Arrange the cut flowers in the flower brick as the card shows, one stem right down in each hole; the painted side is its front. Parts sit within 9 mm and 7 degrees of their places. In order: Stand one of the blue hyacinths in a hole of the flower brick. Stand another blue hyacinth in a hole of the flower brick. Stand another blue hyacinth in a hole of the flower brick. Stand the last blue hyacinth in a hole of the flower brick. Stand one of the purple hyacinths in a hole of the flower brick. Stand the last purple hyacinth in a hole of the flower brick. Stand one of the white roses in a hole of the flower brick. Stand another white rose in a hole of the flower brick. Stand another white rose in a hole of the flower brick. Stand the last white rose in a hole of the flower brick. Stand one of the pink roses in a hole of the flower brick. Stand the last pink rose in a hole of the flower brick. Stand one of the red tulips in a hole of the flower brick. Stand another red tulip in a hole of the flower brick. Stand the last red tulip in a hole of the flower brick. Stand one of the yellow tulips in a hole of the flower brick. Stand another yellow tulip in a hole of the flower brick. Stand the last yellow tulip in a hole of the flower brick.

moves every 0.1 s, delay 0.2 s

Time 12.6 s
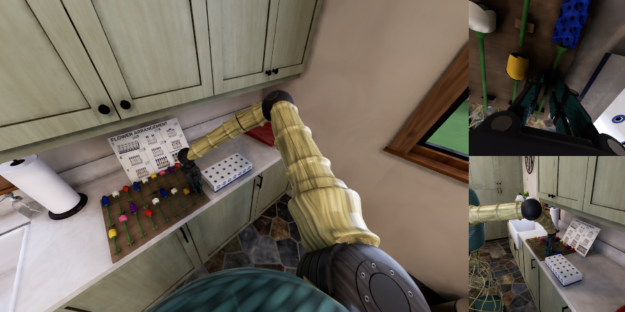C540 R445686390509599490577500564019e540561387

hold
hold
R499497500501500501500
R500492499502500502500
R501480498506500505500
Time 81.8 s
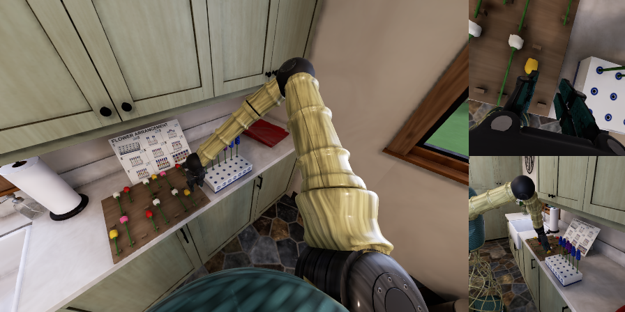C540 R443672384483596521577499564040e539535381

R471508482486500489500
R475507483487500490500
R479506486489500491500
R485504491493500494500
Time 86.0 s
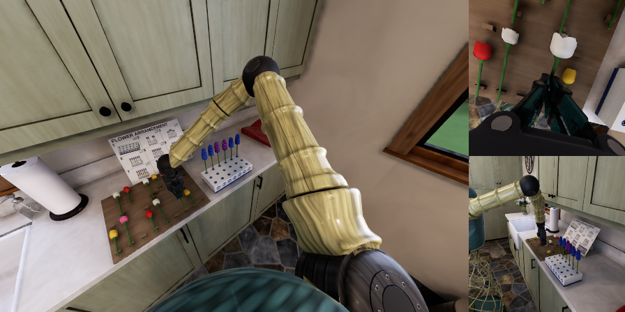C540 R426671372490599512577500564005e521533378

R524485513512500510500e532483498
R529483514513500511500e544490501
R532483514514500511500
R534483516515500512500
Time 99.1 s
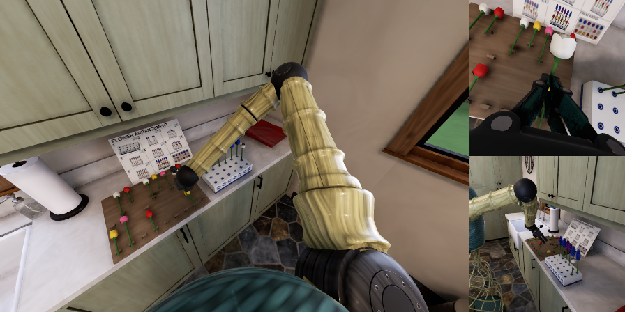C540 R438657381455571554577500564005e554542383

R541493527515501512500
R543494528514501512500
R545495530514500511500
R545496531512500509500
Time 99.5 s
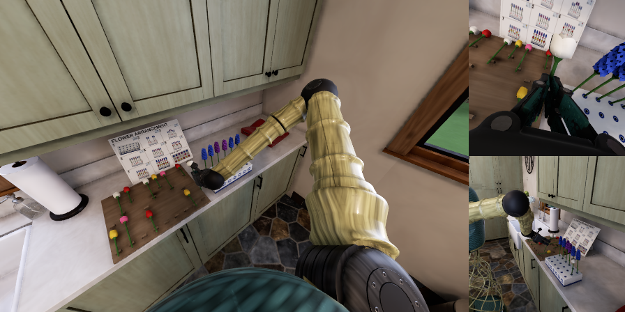C540 R454654391445552565577500564005e583556380

R544498533510500507500
R541500535508500506500
R539501537506500505500
R536502538506500505500e536515478
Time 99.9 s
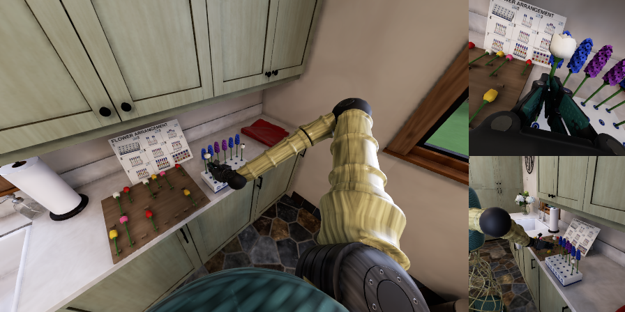C540 R473652405440534572577500564005e610567370

R533503538507500506500e528514482
R528504536507500506500e521516486
R523504531507501505500e513516491
R516502522505501504500
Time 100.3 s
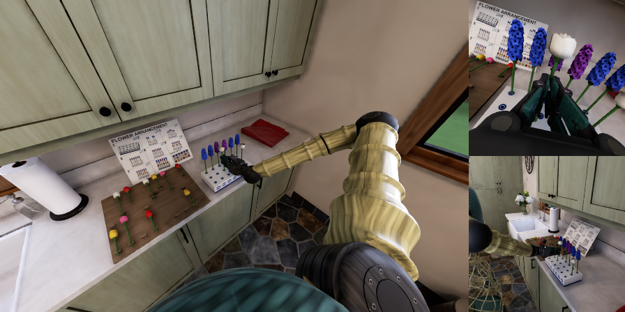C540 R488653421437521575577500564005e623574362

R508501513503500502500
R503501506
hold
hold
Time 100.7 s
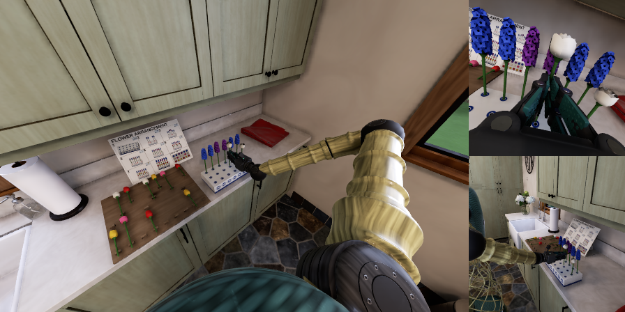C540 R494655430436514576577500564005e625577361

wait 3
R499499499
hold
R499499499
hold
hold
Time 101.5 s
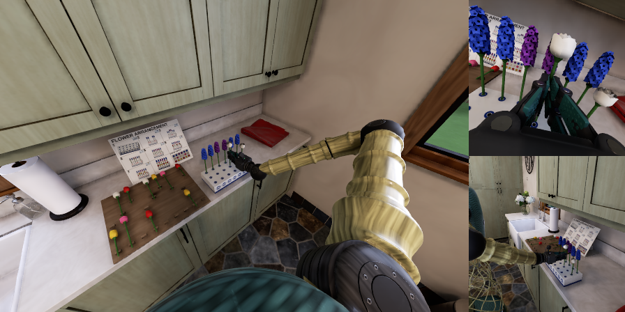C540 R494654430437514576577500564005e625576361

R500503499
R500508498
R500512499
R500515500
R500519499
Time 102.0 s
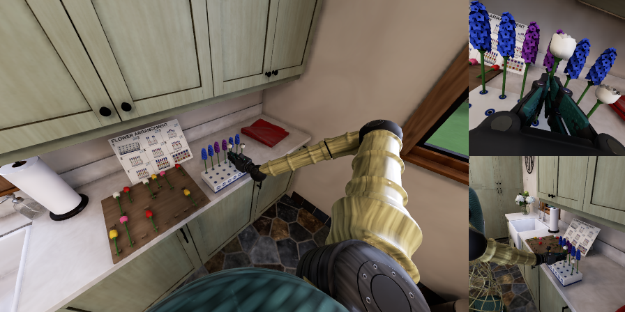C540 R494657430437514576577500564005e624577362

R499521499
R499520499
R500516500
R499508499
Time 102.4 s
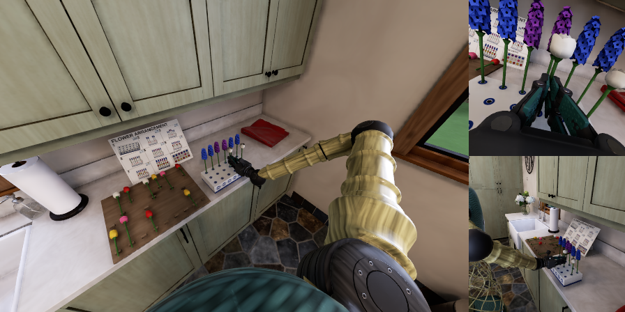C540 R494666430437513576577500564005e620580365

R500502499
hold
hold
R499500500500500501520
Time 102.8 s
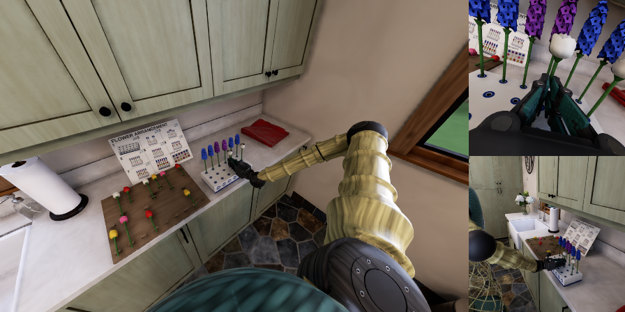C540 R494669430437514576577500564005e618580366

hold
hold
hold
R500499498
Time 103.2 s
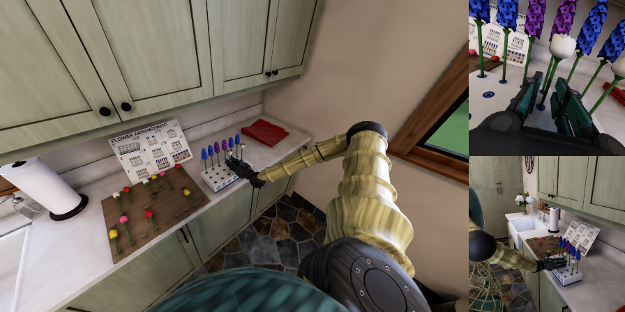C540 R494669430436513576577501564026e618581366

R504499494
R508499487500500499500
R508499474499500498500
R504500463496500497500
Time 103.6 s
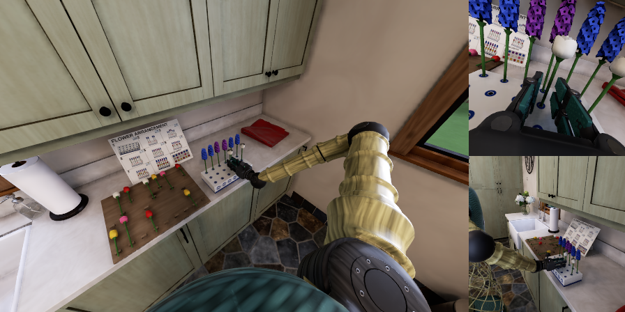C540 R496669427437513576577500564026e621581364

R489500459493500494500
R472499460490500491505
R459499468487500489500
R452498476486500489500
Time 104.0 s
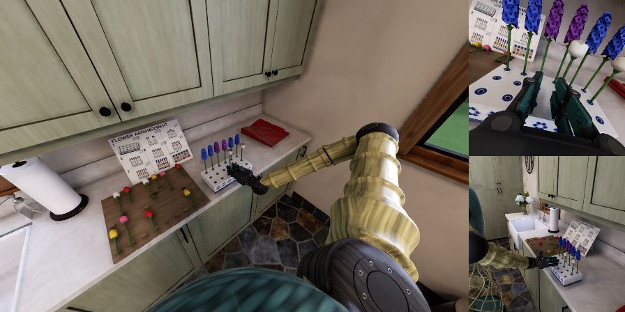C540 R490669409439529574577500564031e621578364

R449497481486500488500
R449497485486500488507e429457531
R449497487486500488500e426454526
R448498489486500488500
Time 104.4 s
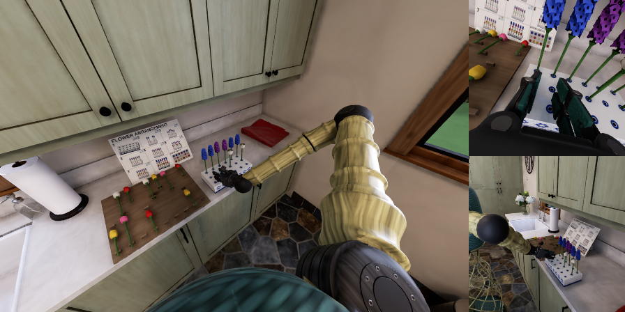C540 R471668402445551566577500564039e597564377

R448499491486500488500
R449499492486500489500
R450500494486500489500
R452502494486500489503
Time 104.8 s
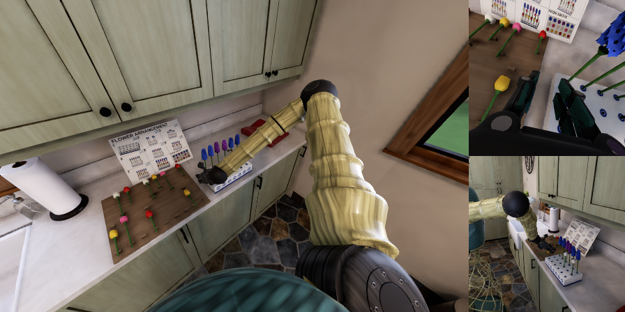C540 R449668398455572554577500564038e564547383

R453502495487500489500
R454502496488501489500
R456503497489501490500e428477481
R457503497489500491500e454502492
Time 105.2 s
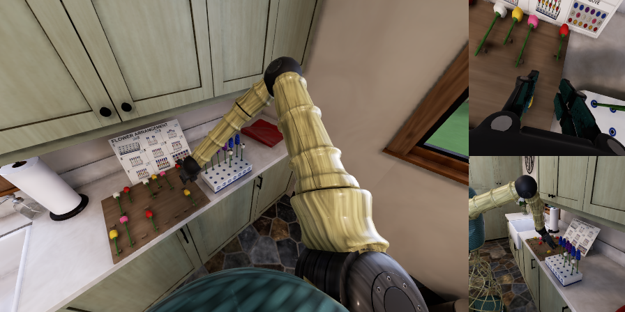C540 R428670396468587538577500564041e529531378

R458504497488500491500e470522502
R457505498488500490500e470530504
R454506498488500490500
R451506496487500490500
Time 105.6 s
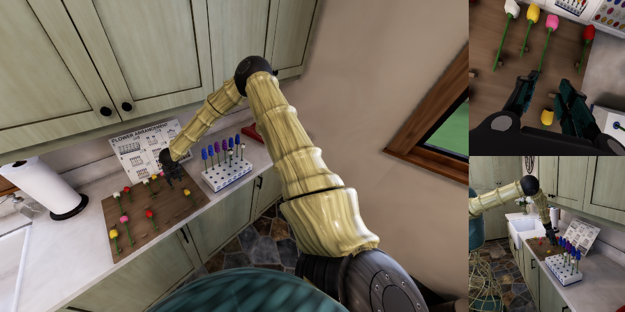C540 R409671395482596523577499564041e510537377

R452506496487500490500
R453506497488500490500
R456506498489500491500
R460505499490500492500
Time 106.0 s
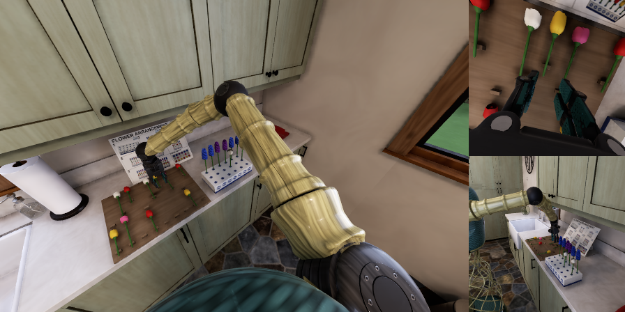C540 R388674394498600503577500564041e492555376

R468503499493500494500
R478502498496500496500
R489501498498500498500
hold
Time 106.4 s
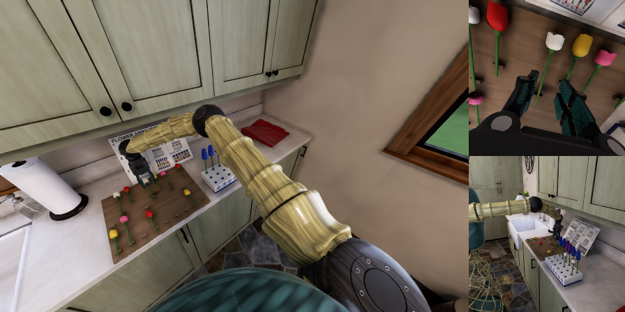C540 R374676393508599491577500564041e476569369

hold
hold
hold
hold
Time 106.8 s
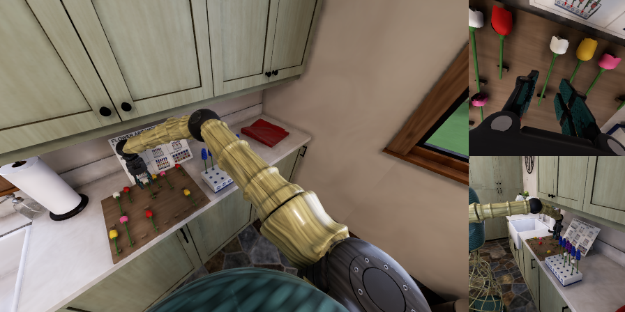C540 R373676393508599490577500564041e475570368

R500500500
R501500501
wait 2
R500500499
hold
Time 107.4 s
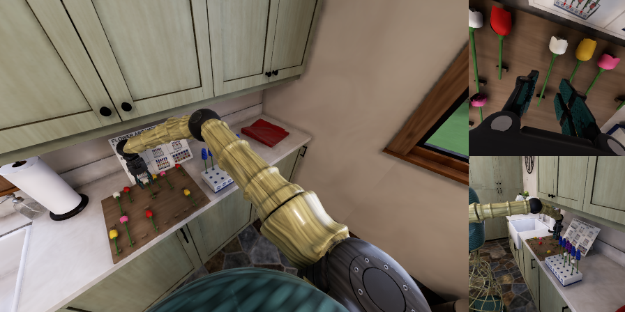C540 R373676393508599490577500564041e475570369

R500501499500500500481
R500507499
R501515499
R501521499
R500522499
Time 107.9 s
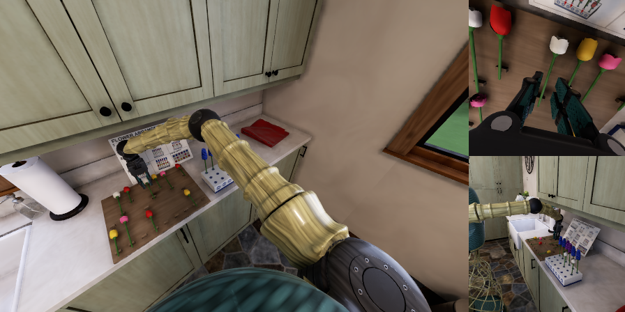C540 R373678393508599490577500564022e474572369

R500518499
R500513499
R500506500
hold
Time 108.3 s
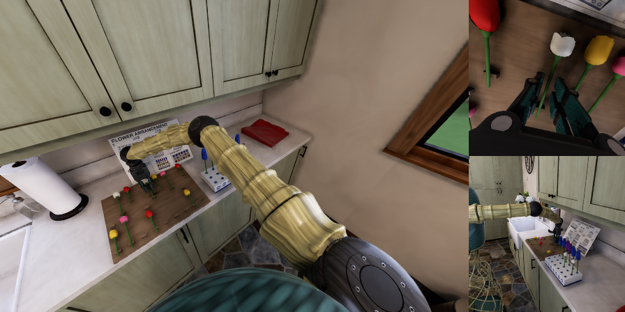C540 R374687393509599490577500564022e473578368

hold
R500500499500500500478
hold
hold
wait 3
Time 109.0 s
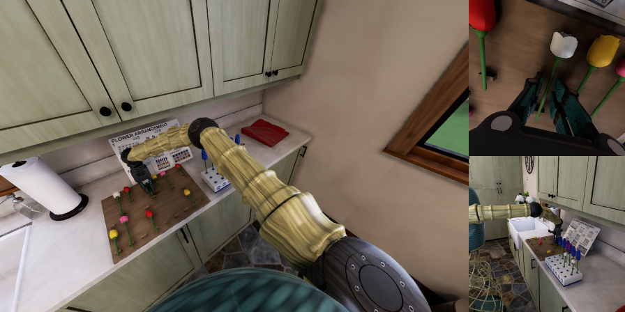C540 R374688393508599490577500564022e473578368

hold
hold
R500499500
R500497500
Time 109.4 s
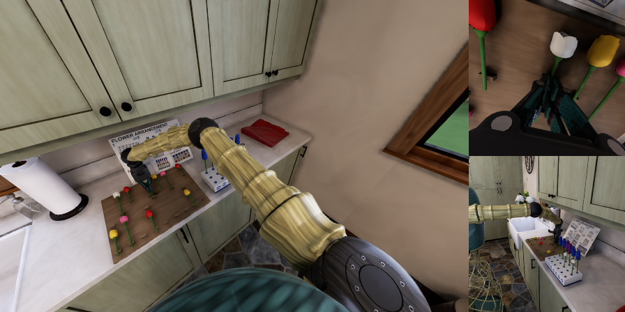C540 R374688393508599490577500564005e473578368

R500492500502500502500
R500480499506500505500
R501467499511500509500
R503464498513500511500
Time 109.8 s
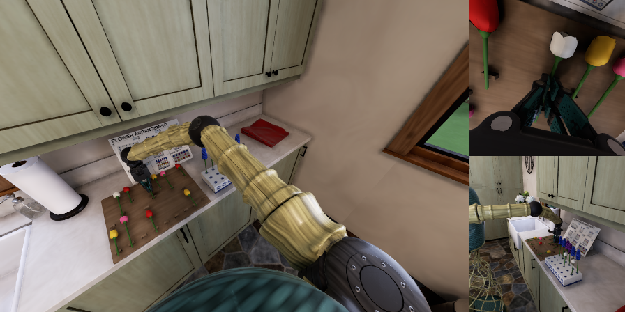C540 R374684392505600494577500564005e476573369

R504470496512500510500
R501483497507500506500
hold
hold
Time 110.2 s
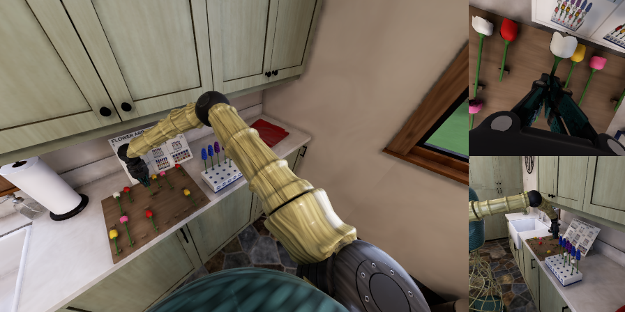C540 R374671392491599511577500564005e483555371

hold
R507497500501500502500e505489500
R515494500504500504500e513480502
R526490503508500506500
